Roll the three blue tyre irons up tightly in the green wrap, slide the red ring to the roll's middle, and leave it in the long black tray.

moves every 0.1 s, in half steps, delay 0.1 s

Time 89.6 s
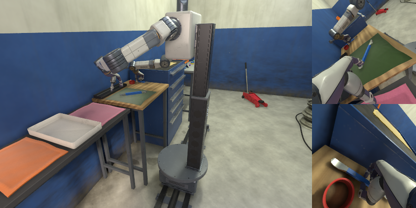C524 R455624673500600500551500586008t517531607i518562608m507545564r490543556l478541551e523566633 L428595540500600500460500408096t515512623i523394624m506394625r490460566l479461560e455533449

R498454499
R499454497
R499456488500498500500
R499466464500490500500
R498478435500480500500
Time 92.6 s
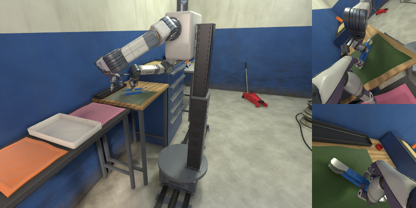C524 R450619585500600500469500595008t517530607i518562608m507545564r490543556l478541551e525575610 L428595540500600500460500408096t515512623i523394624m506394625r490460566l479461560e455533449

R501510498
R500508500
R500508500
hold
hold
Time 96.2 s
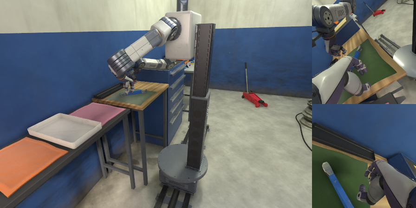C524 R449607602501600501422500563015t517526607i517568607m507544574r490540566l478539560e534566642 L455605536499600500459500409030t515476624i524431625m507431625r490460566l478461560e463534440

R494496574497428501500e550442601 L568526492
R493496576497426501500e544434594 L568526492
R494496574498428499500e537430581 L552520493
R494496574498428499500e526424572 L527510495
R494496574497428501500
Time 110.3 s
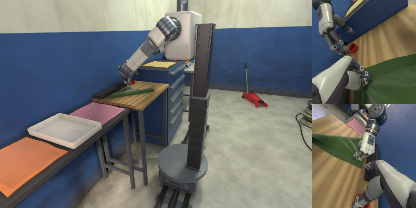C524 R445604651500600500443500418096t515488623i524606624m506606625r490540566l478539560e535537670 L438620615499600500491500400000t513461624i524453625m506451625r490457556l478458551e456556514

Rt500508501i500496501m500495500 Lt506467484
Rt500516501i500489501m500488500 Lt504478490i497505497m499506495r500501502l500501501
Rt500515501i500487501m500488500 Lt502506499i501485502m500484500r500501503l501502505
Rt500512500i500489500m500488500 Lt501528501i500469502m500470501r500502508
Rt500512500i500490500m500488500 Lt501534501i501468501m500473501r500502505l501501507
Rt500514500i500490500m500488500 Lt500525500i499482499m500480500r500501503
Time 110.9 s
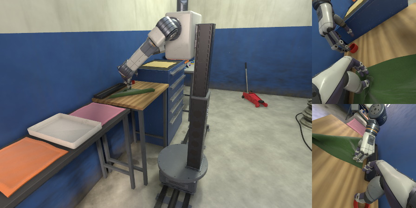C524 R445604651500600500443500418066t515508624i524589626m506589625r490540566l478539560e535537670 L438620615499600500491500400042t515482625i525426627m507425626r490459562l479461556e456556514

Rt500513500i500489500m500488500 Lt500509499i499490498m500490499r500500502
Rt500510500i500489500m500488500 Lm500495500
Rt500507500i500488500m500488500 Lr500500502
Rt500502500i500494500m500495500
Rt500499500 Lr500501502
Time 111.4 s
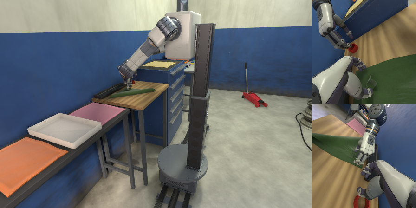C524 R445604651500600500443500418033t515523625i524572626m506571625r490540566l478539560e535537670 L438620615499600500491500400061t515491624i524416625m507415626r490459565l479461559e456556514

Rt500504499i500497499m500497499r500500499l500500499
Rt500502500i500498500m500498500r500501500
Rt500506499i500496499m500497499r500500499
Rt500499500i500501500m500501500r500500501l501500500
Ri500501500m501500500
Ri500501501m500500501
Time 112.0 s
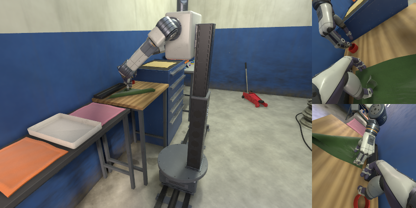C524 R445604651500600500443500418029t515526624i524569625m506569625r490540566l479539559e535537670 L438620615499600500491500400061t515491624i524416625m507415626r491460566l479461559e456556514

hold
Ri500499500 L500498500
L500480500
L500458500e483482490
L498444499
L498444495500498500500
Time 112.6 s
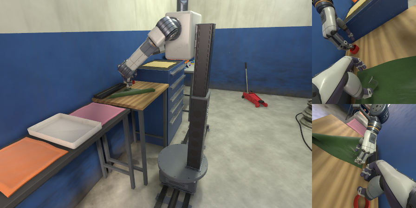C524 R445604651500600500443500418030t515524624i524569625m506569626r490540566l479539559e535537670 L437613615499600500491500400061t515491624i524416625m507415626r491460566l479461559e454554513

L489452481500494496500
L478460463502490492500
L460476439501484487500
R497500496 L448486418501478483500
R485506475500496500500 L440492408502476481500
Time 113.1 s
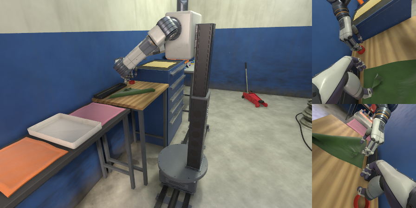C524 R445604651500600500443500418030t515524624i524569625m506569626r490540566l479539559e535537670 L432604606505600501500501400061t515491624i524416625m507415626r491460566l479461559e450552501

R470514451500492500500e458506480 L440492406502476481500
R461518437501488498500 L441492408502476481500
R458516438501488498500 L441494408502476481500
R459518437500488500500 L440494408501476483500
R461518437499488502500 L444494412501478483500e500482443
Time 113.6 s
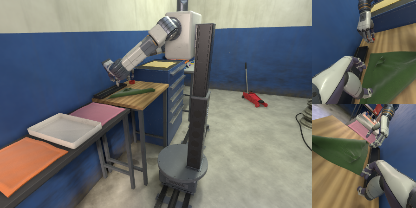C524 R437607637501600500450500414030t515524624i524569625m506569626r490540566l479539559e523540662 L417602581521597507522502403061t515491624i524416625m507415626r491460566l479461559e450550482

R461518437500488500500 L464496441501484489500
R462516440500490500500 L484498477500494496500
R475510459500492500500
R490504484 L499500502
hold
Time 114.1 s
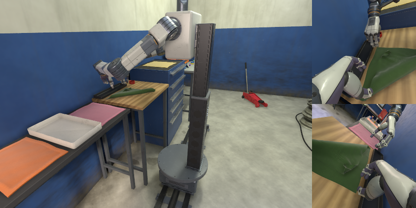C524 R428611624501600500458500409030t515524624i524569625m506569626r490540566l479539559e513541652 L411601571527596509531501405061t515491624i524416625m507415626r491460566l479461559e450548477

R502500501 L502498501
R500502500
R496522498
R494544495
R494550495
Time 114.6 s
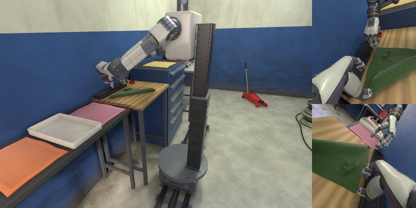C524 R428614624500600500458500409030t515524624i524569625m506569626r490540566l479539559e512543650 L411601571527596509531500405061t515491624i524416625m507415626r491460566l479461559e450548477

R495540497
R498532499
R501526498
R502516501
hold
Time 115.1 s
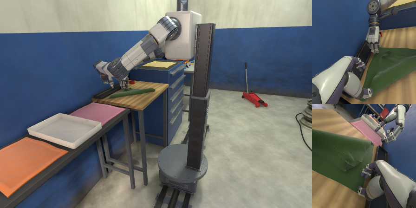C524 R427623623500600500458500409030t515524624i524569625m506569625r490540566l479539559e509546644 L411601571527596509531500405061t515491624i524416625m507415626r491460566l479461559e450548477

hold
R500504500t500504500i500495500m500495500
R499504497
R497504496i500495500m500495500
R499504497t500504500i500494500m500495500
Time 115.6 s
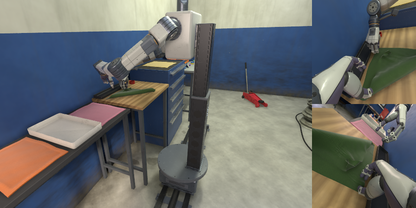C524 R427623622500600500458500409023t515527624i524564626m506564625r490540566l479539559e509546644 L411601571527596509531500405061t515491624i524416625m507415626r491460566l479461559e450548477

R499504497m500495500
R499504497t500504500i500494500m500495500
R499504497t500504500i500494500m500495500
R499506497t500504500i500494500m500495500
R499506497t500504500i500494500m500495500
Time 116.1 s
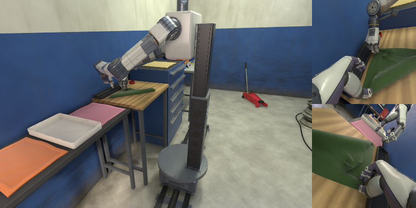C524 R426623621500600500458500409009t515532624i524556626m506556625r490540566l479539559e508546643 L411601571527596509531500405061t515491624i524416625m507415626r491460566l479461559e450548477

R499506497t500504500i500493499m500495500
Rt500505500i500493499m500495500
R500506500t500505500i500494499m500495500
Rt500505500m500495500
R501506498t500503500i499498500m500498500
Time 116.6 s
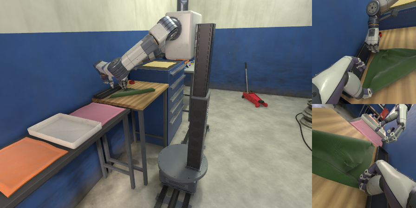C524 R426623621500600500458500409000t515535625i524548625m506550626r490540566l479539559e508546643 L411601571527596509531500405061t515491624i524416625m507415626r491460566l479461559e450548477

R500506500t501515495i497494497m499493496r500500498l500500499
Rt503528489i495488495m499487493r500500497l500500498
R503496499500504500500t504536483i494483492m498483490r500500497l501500497e508494515
R506484496500508500500t504534483r500500497e517492530
R510464494500512500500r500500497l501501497
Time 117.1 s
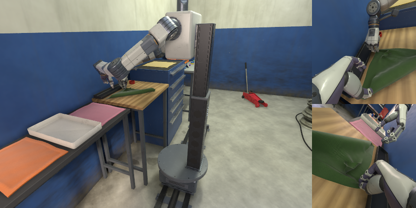C524 R426622620500600500455500411000t516537625i523548625m506547625r490540563l479539557e510545646 L411601571527596509531500405061t515491624i524416625m507415626r491460566l479461559e450548477

R514450489500514500500r500500497
R517442482500516500500r500500497l500500498
R518448475498514499500r500500497l500500498
R516458476498512499500l500500498
R511472481500510500500r500501498l500501498
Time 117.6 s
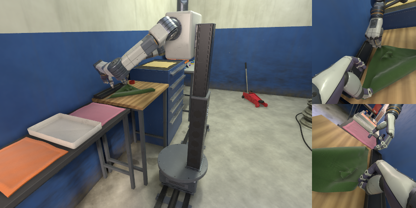C524 R431608615500600500444500417000t516537625i524548625m506547625r490540558l479540553e518541657 L411601571527596509531501405061t515491624i524416625m507415626r491460566l479461559e450548477

R505486489
Rr500501499l500501499
Rr499501499l500501499
hold
Rr500501499
Rr500502499
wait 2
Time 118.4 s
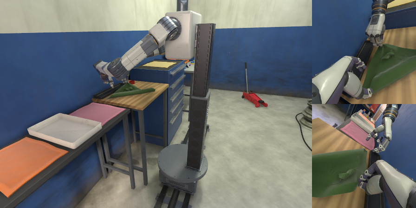C524 R431607614500600500443500418000t516537625i524548625m506547625r490543556l478541551e518541658 L411601571527596509531500405061t515491624i524416625m507415626r491460566l479461559e450548477

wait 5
R508488488500504500500
R515478472500510500500
R527470451500516500500
R535470435500520500500e515486520
R539476421500524500500
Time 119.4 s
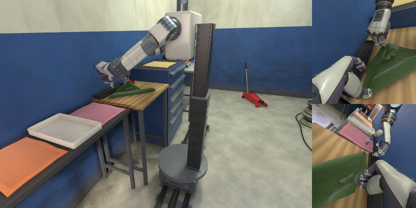C524 R436602605500600500434500424000t516537625i524548625m506547625r490543556l478541551e521539661 L411601571527596509531500405061t515491624i524416625m507415626r491460566l479461559e450548477

R542484416498524499500
R544490410498526499500
R544496412498526499500
R544502412500526500500
R543512414500524500500
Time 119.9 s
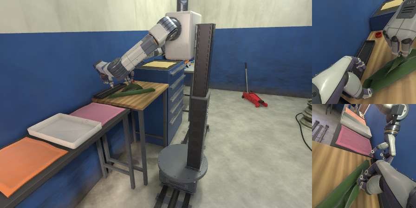C524 R448600582500600500419500441000t516537625i524548625m506547625r490543556l478541551e522545658 L411601571527596509531500405061t515491624i524416625m507415626r491460566l479461559e450548477

R541526418500524500500
R539540426500526500500
R533558445500524500500
R525572465500522500500
R518568486500518500500
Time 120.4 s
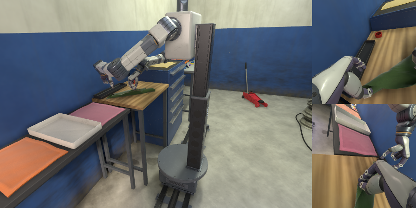C524 R457612566500600500408500460000t516538625i524548625m506547625r490543556l478541551e526560645 L411601571527596509531500405061t515491624i524416625m507415626r491460566l479461559e450548477

R510550498500514500500
R505528504
R502510501
hold
hold
